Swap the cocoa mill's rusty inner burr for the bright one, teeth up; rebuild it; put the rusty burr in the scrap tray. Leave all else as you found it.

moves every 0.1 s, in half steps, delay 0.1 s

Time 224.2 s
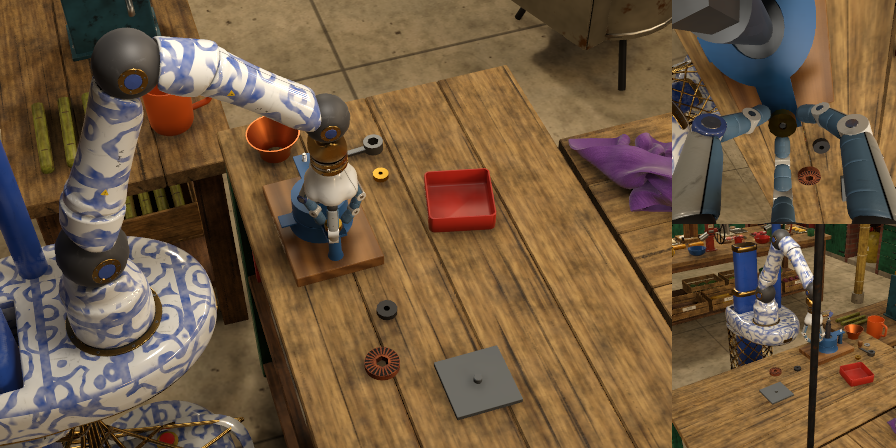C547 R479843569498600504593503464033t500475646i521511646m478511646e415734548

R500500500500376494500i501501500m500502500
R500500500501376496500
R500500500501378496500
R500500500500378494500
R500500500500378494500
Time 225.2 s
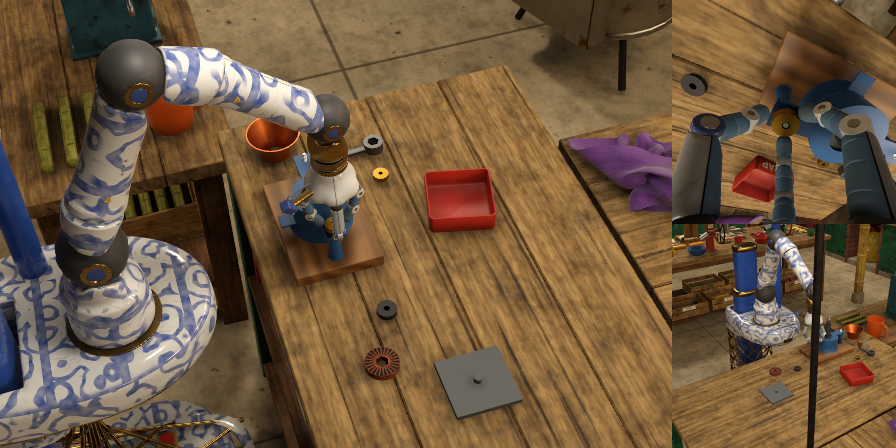C547 R479843569499600504470495595035t500474646i522513647m478513646e417734542

R500500500500378494500
R500500500500378494500t500504500i496498500m503498500
R500500500500378494500
R500500500501404496500t500504500i496498500m503498500
R500500498501452498500t500504500i499500500m504498500
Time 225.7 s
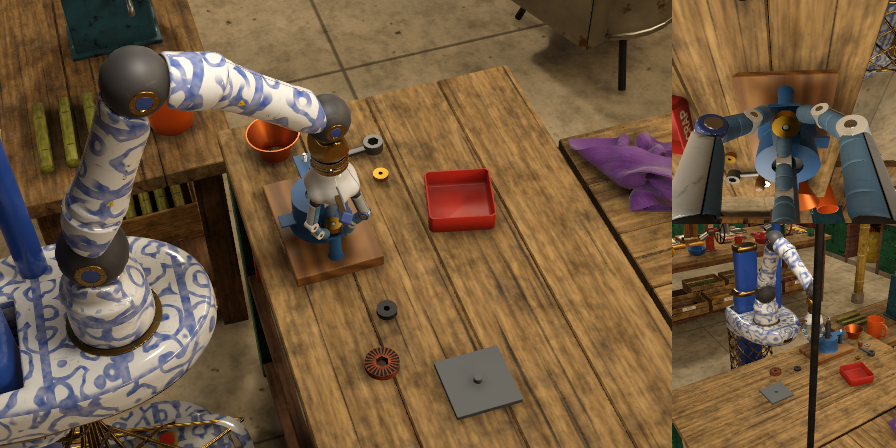C547 R479843569499600504401498516029t500478646i520512647m480511646e419734539

Rt500501499i497497498m503499499
Rt500505497i491494495m508496496
Rt500509495i484490492m515492492
R500498500500526500500t500508497i486491493m514492493
R500498500499574504500t500509496i485491492m515492492
R502498500500610506500t500510496i483491491m516490491
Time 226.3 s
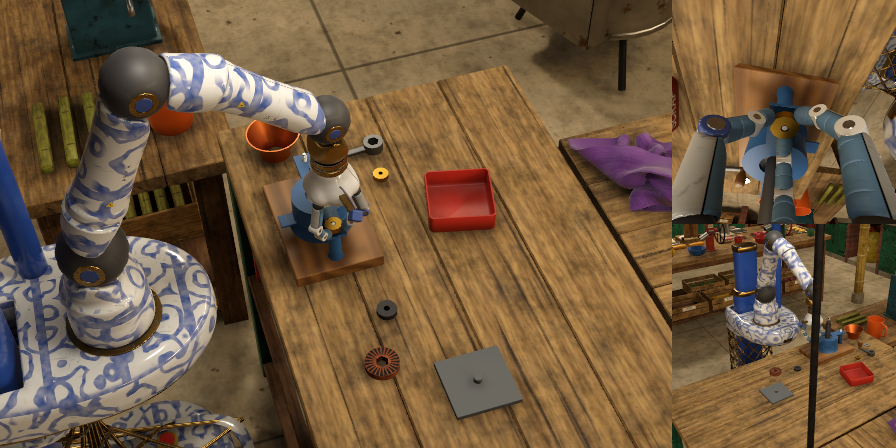C547 R479843569499600505401498511024t500482645i518510646m482511646e418734538

R502498500500620506500t500511495i482491490m517490491
R500498498499622504500
R500498500500622506500i481490490m516489491e490500519
R500498500500622506500
R500498500500622506500
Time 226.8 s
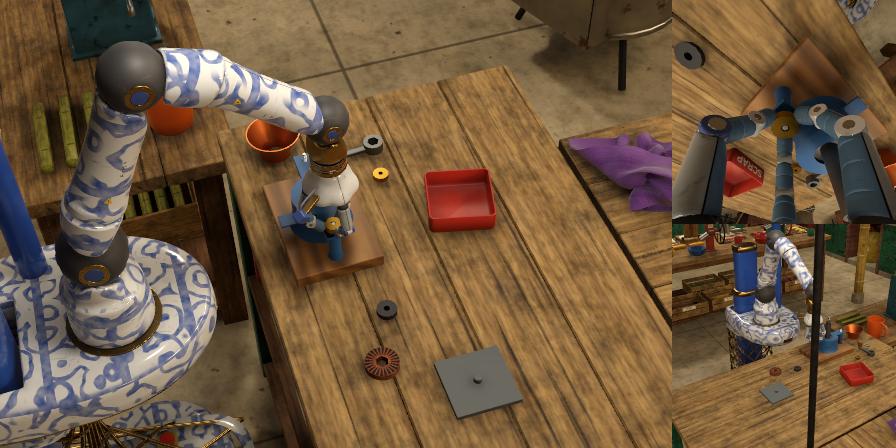C547 R479843568499600505460495592023t500482645i518510646m482511646e417734541

R500498500500622506500
R500498500500622506500
R500498500500622506500
R500498500500622506500i480492489
R500498502500622506500
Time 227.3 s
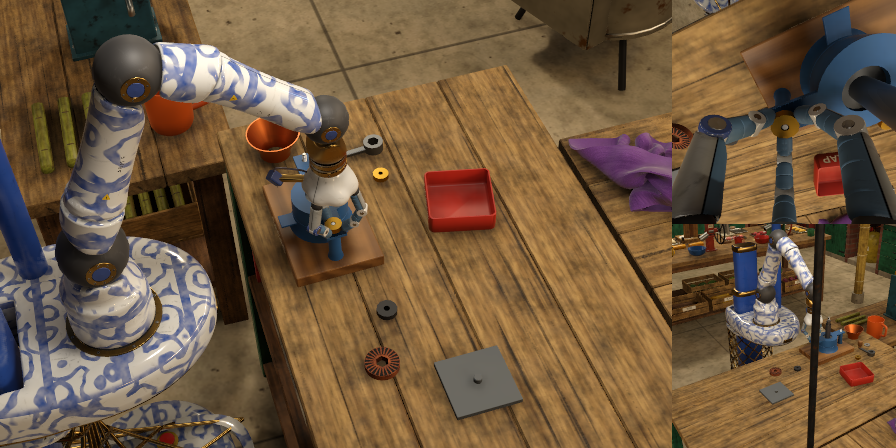C547 R478843569499600505565497576023t500482645i518510646m483511645e416734545

R500498502500622506500m514489492
R500498502500622506500
R500498502500622506500
R500498500499616504500i483490490m515491492
R500498500499606504500
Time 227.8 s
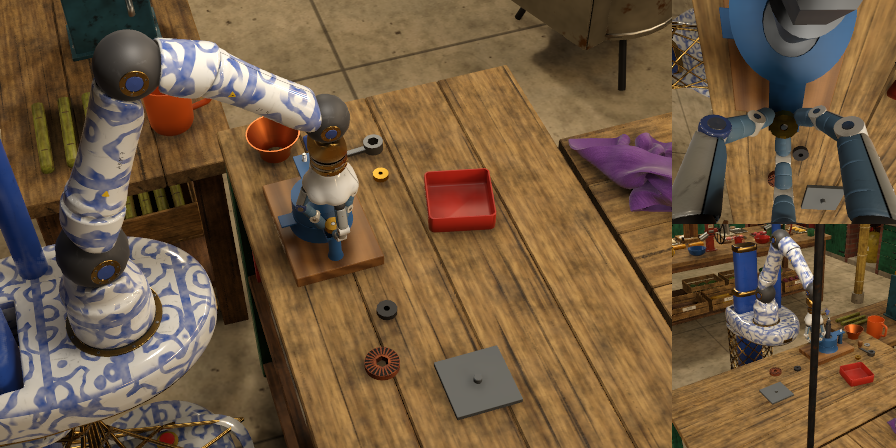C547 R479843569498600504597503475023t500481645i516511646m482509645e415735548

R500498502501592504500
R500498502501580504500t500510495i486493493m512492494
R500498502500574502500t500509496i487494494m509491495
R500498502500572502500t500510495i485494493m510489494
R502498501500562502500t500512494i482494491m512487492
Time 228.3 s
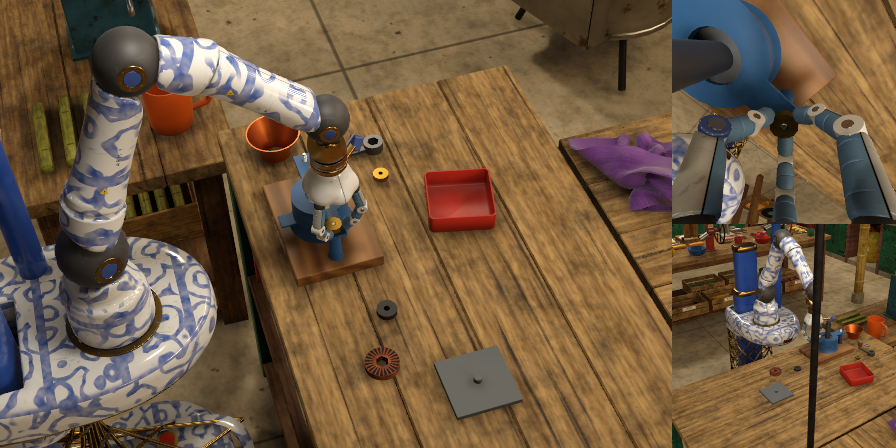C547 R479843569499600504547505412024t500481645i518508646m483512645e414735550

R502498501500544502500i480495490m513486492
R502498500500530502500
R500498500500524502500i481498491m514486491
R500498500500524500500
R500498500500524500500i481500492m514484491
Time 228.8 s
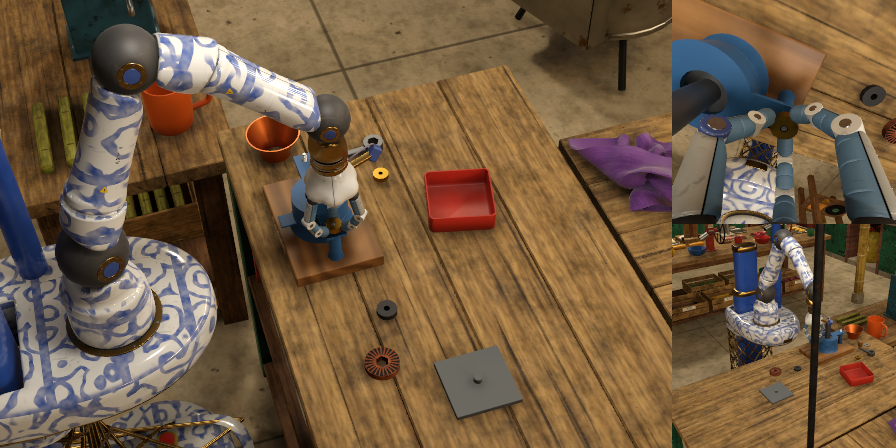C547 R479843569498600505510505401022t500482645i517505645m482512646e414735551

R500500500500500500500
Ri481502492m513482491
hold
hold
hold
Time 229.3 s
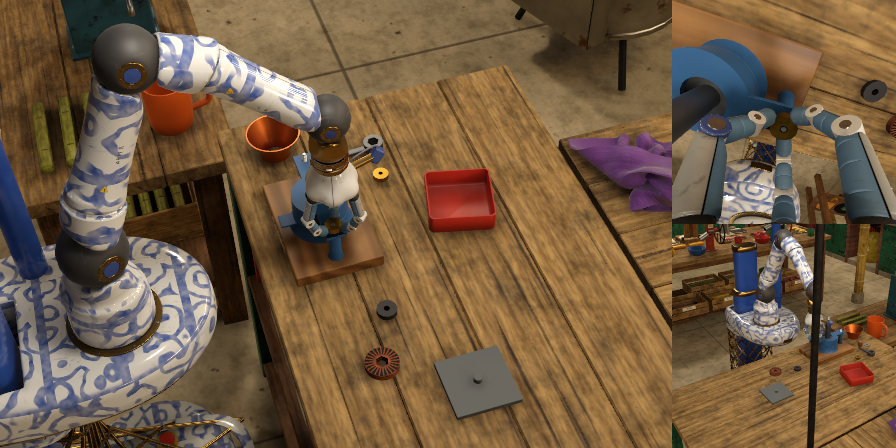C547 R479843569499600505506505400022t500482645i515507645m481511646e414735551

Ri484498492m515487491
Rt500505498i492499497m507493496
Rt500499500i501500500m501500500
Rm499500500
Rt500498500i501501500m499500500
Rt500498500i501502500m498500500
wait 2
Rm501500500
